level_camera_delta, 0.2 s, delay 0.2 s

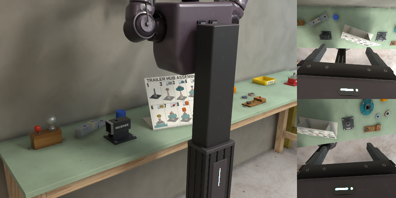R 420 119 1810, 0 100 0, 84 0 55, 110. L -20 28 1661, 0 100 0, 84 0 55, 110. Base. Camera 658, 0 31 95, 100 0 0

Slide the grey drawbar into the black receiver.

R500500501500500500500 L496507498500497500465 B500500500
